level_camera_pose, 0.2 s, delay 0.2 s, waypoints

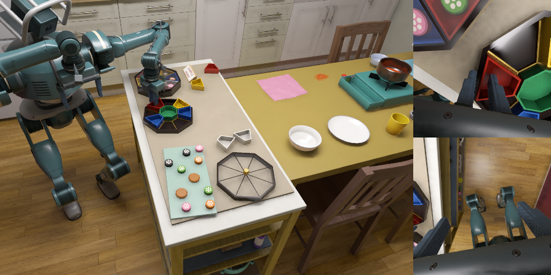R -393 684 872, 0 100 0, -78 0 -62, 110. L -196 891 1142, 0 100 0, 74 0 -67, 20. Base. Camera 937, 4 70 72, 100 -5 0
R402671468500600500422500438110 L451723535500600500574500433020 B500500500

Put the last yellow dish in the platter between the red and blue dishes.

L451721536500600499574500433020
